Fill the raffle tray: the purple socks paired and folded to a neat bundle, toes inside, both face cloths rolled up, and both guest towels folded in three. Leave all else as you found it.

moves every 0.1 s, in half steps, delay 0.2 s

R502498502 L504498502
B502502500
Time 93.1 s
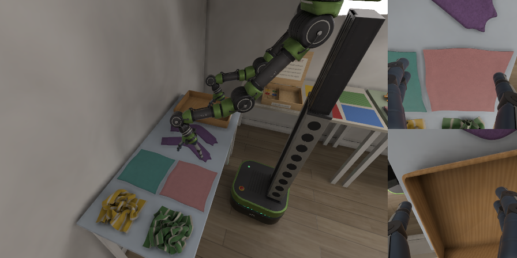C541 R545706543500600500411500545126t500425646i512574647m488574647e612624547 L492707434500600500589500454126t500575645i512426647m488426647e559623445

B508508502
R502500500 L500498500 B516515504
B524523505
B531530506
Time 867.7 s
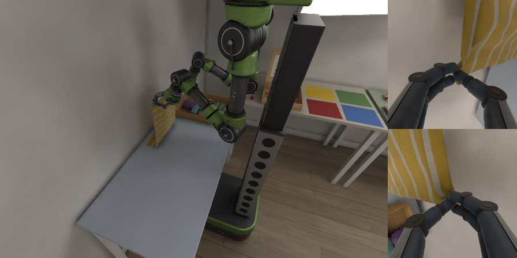C541 R471646527420551532452414519000t500495646i512503647m488505646e587636512 L449645471420552531548586481000t500510644i512499646m488498645e544636403

R568566474492500481500 L565566472492500483500
R568568474492500481500 L567568472492500481500
R568568474492500481500 L569570474492500481500
R568570474494500481500 L569570472494500481500
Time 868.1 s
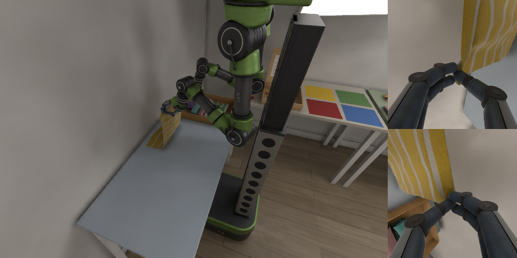C541 R482657523426561529444421523000t500495646i512503647m488505646e596635513 L459657466426561529556580477000t500510644i512499646m488498645e551634396

R568572474494500481500 L567570472494500481500
R567572472492500481500 L567570472494500481500
R568570474492500483500 L568570474492500481500
R568570474492500481500 L568570474492500481500
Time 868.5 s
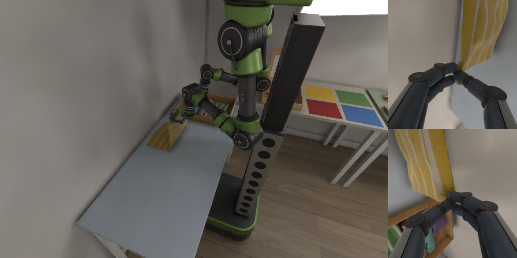C541 R493670518434570527435429526000t500495646i512503647m488505647e604633514 L471670462433570526565572474000t500510644i512499646m488498645e556632389

R568570474492500481500 L568572474492500481500
R568570474492500481500 L567572472494500481500
R568572474492500481500 L565572472494502481500
R566572474492500481500 L565570472494500481500
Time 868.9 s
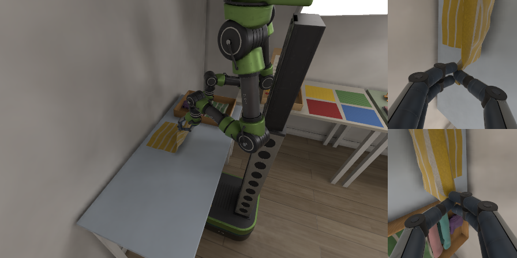C541 R505682513442578523428437529000t500495646i512503647m488505647e611631516 L482682457441578522572563471000t500510644i512499646m488498645e559630384

R568570474492500481500 L566570474492500481500
R566570474494500481500 L568570474492500481500
R566568474494500481500 L566568474492500481500
R564568475492498481500 L564566475494500481500
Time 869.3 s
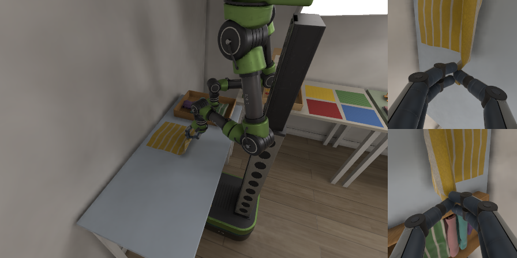C541 R516695509451585519421447532000t500495646i512503646m488505647e615629519 L494695452450585519579553469000t500510644i512499646m488498645e560628379

R562566477492500481500 L562566475494500481500
R560566477492500483500 L562566475494502481500
R560564477492500483500 L560564475494500481500
R560564477492500483500 L560564475494500481500
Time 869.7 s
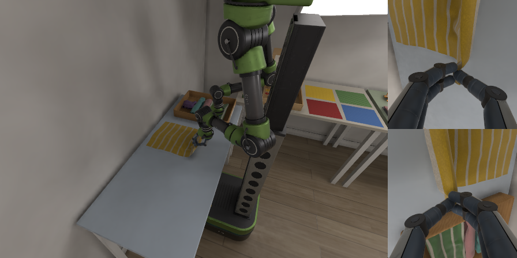C541 R527706504460590516416457534000t500496646i512503646m488505647e616628521 L505706448460590515584543467000t500510644i512499646m488498645e559627376

R558562477492500483500 L558562477494500483500
R558558477492500483500 L556558478494500483500
R554554480494500483500 L552554478492500483500
R550550480494498483500 L550550480494500483500
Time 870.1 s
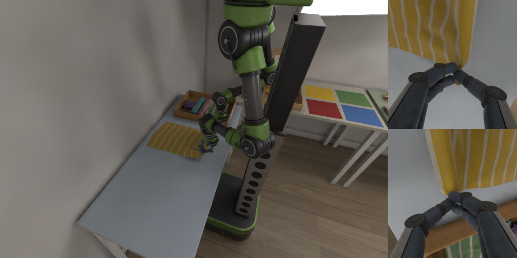C541 R538718500470595512412467536000t500496646i512503646m488505647e616628524 L515717444470595512588533465000t500510644i512499646m488498645e558627375

R546546483494498483500 L546546481494500483500
R544542483492500485500 L544542483494500485500
R541536485494500485500 L540536483494500485500
R533528486494500487500 L533528486494500487500
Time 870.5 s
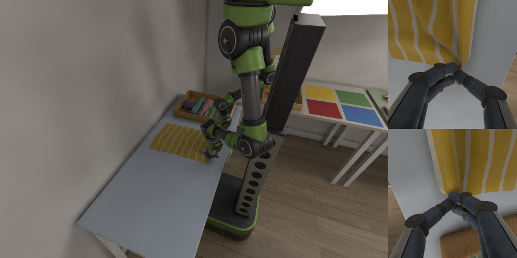C541 R546726497479597508409477536000t500496646i512502646m488505647e613629525 L524726440479597508591522464000t500510644i512499646m488498645e555628375

R525520491495500491500 L525520491
R515512494497500494500 L513512494499502494500
hold
L502502500500500498500
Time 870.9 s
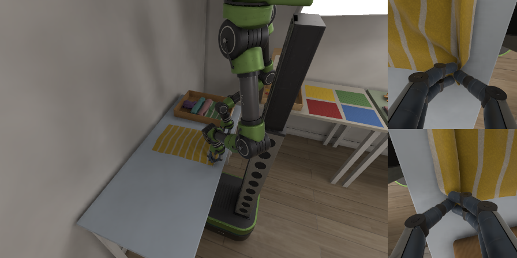C541 R552731495486599505408485537000t500496646i512502646m488505647e612629526 L529731438485599505592515464000t500510644i512499646m488498645e554629376

L502500500
hold
hold
hold
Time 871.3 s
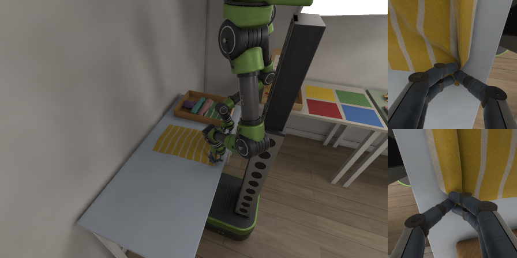C541 R552731494487599505408486537000t500496646i512502646m488505647e612629526 L530731438487599505592514463000t500510644i512499646m488498645e554629376

hold
R498500500 L498500498
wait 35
R502502498498500496500t500523486i500484491m500483491 L502504500500500496500t500480489i500516491m500514492
R502504498497500490500t500505494i500500496m500498496 L502506500497500492500t500494496i500500497m500499498
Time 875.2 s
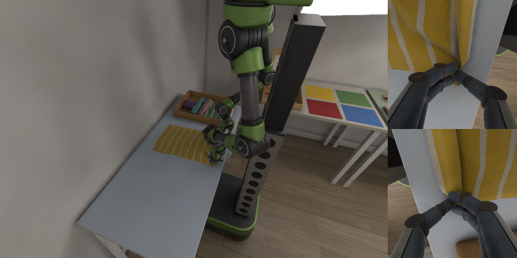C541 R552731494487599505408486537000t500496646i512502646m488505647e612629526 L530731438487599505592514463000t500510644i512499646m488498645e554629376

R502506498495500489500t500485499i500513499m500513499 L502508500497500488500t500511501i500483500m500482501
R500508498495500489500t500482500i500518500m500520500 L502508498495500489500t500518502i500477501m500479502
R502508500497500490500t500476502i500523502m500521501 L502506498497500490500t500519502i500476501m500478501
Rt500486501i500515501m500512501 L502504500497500492500t500510501i500486501m500488501
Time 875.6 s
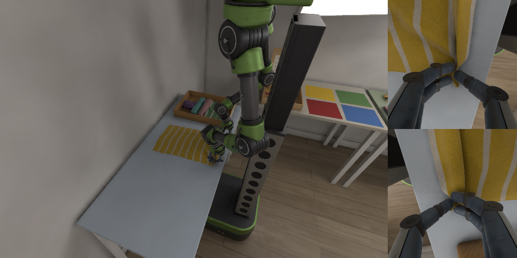C541 R553732494492600503407492537011t500485644i512512645m488515646e610630523 L530733437492600503593509463015t500518645i512486646m488485646e555630379

R504504498500500496500t500494501 L504504500t500503500i500495500m500495500
R506502497t500499500i500502500 L506502497
R508502497 L508500497
R508500497 L508500497
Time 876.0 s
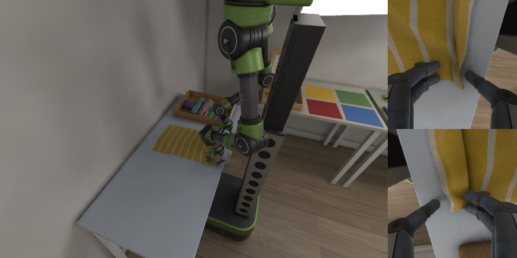C541 R553733494495600502407495537038t500472646i512527646m488527646e609631522 L531733437495600502593505463037t500528645i512473647m488474647e554630381

R508500497 L508500497
R508500497 L508500497
R508500497 L508500497
R508500497 L508500497
